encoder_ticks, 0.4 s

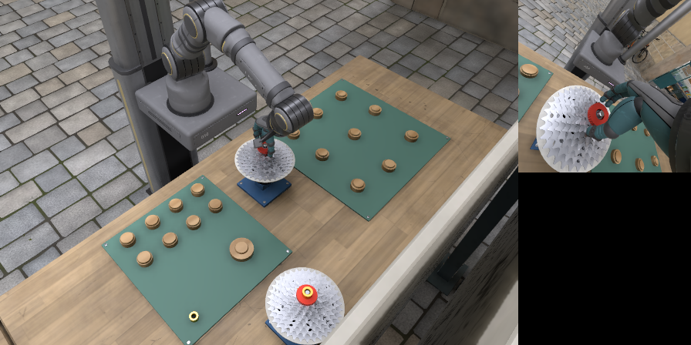R joints 12 33 6 76 6 106 -165, 427 -37 158, 0 0 -100, -93 35 0, 50, tips 13 8 105, 20 70 106, 5 71 105. Torso joints 502. Base. Camera 915 -550 892, -45 46 -77, 70 71 1
2185,2426,2118,2917,2116,3259,168,50,13,8,105,20,70,106,5,71,105,502,0,0,2048

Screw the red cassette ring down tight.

2185,2430,2118,2911,2116,3261,167,38,13,15,104,20,64,105,5,64,105,502,0,0,2048
